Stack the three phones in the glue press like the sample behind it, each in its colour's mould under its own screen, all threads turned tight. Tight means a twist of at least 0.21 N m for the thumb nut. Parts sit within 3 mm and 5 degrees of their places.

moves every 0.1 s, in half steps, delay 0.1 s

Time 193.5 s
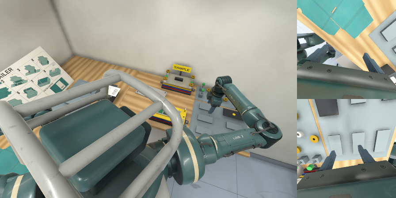C551 R603683383498600499478499403070e610620311 L408664324500600500481500598110e351601275

R610526496500510500500
R608526495500510500500
R601524496498508499500
R582518498500506500500
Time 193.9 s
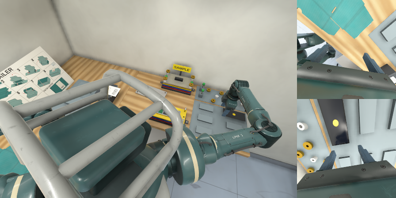C551 R626688382498600499471498404070e610620312 L408664324500600500481500598110e351601275

R559512499501504498500
R532506499
hold
hold
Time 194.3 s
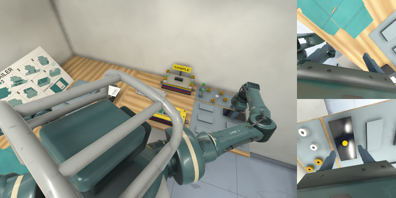C551 R639691382498600499468499405070e608620317 L408664324500600500481500598110e351601275

R499500502
hold
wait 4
R500502500
R500502500499500502500
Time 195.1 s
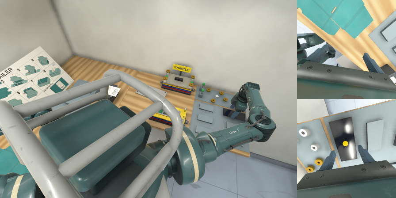C551 R640691382499600499468499405070e608620317 L408664324500600500481500598110e351601275

R500502500
hold
hold
R500508500500504500500
R498516499502506501500
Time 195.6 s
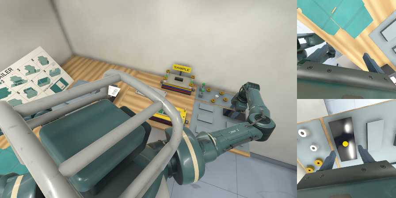C551 R640691382498600499468498405070e608620318 L408664324500600500481500598110e351601275

R498518499
R498516499
R500510500
hold
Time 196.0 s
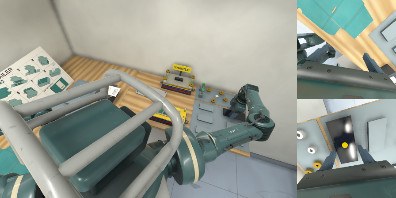C551 R640695381498600500465499406070e608620318 L408664324500600500481500598110e351601275

hold
hold
R500500500500500500488
hold
hold
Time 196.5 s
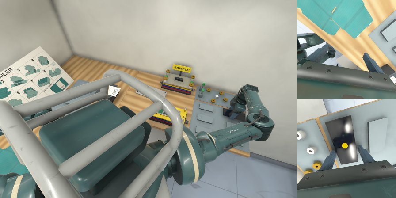C551 R640695381498600500465499406068e608620318 L408664324500600500481500598110e351601275

hold
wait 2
R487478500
R469456500
R438452497
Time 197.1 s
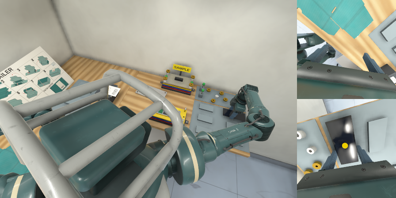C551 R639694381498600500466499406061e608620317 L408664325500600500481500598110e351601275

R411460497501500498500e509504457
R394464497e508508463
R389466496e504510475
R389468496e503502490
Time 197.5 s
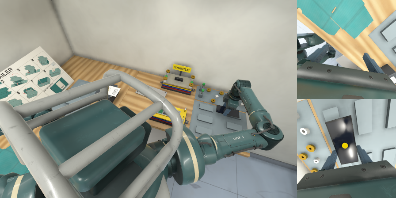C551 R622685381499600500466500406061e611620309 L408664324500600500481500598110e351601275

R389468496500502500500e501498498
R387468496e498498508
R387468496
R386468497
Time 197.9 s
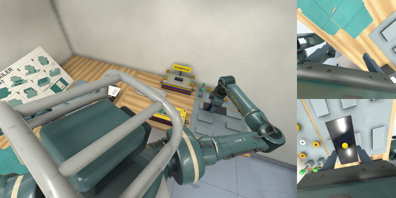C551 R598678380499600500465499406061e611621307 L408664324500600500481500598110e351601275

R387474496
R385482496
R385490496
R384496498502500501500
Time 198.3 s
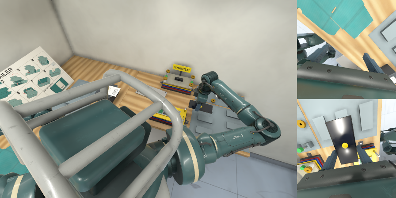C551 R575672380499600499465499406061e609619314 L408664324500600500481500598110e351601275

R384500498
R383502496
R386506495e460486572
R401524496e461488566
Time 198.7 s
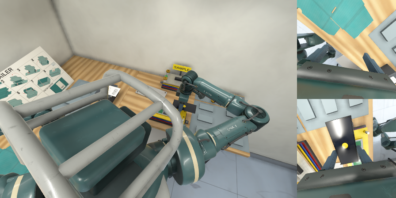C551 R550672379499600499465499406061e604617328 L408664324500600500481500598110e351601275

R422544498
R453552500
R478546500502498501500
R494528499
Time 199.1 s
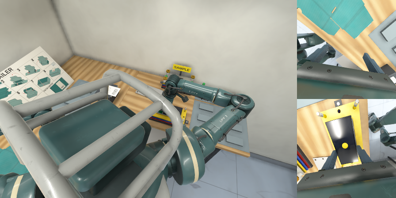C551 R534678378499600499465498406061e596616340 L408664324500600500481500598110e351601275

hold
hold
hold
hold
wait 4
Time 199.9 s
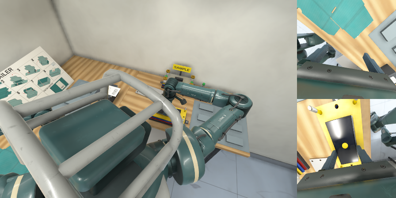C551 R533683378499600500466499406061e596617340 L408664324500600500481500598110e351601275

R502498501
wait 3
R496502498
R495506497497502501500
R497508496
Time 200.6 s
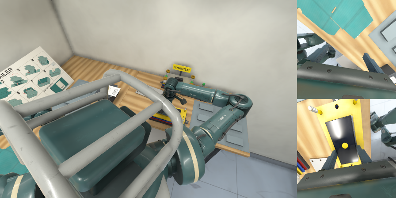C551 R533683378499600500466499406061e596617340 L408664324500600500481500598110e351601275

R498508499
R500506500
R500504500
R500502500
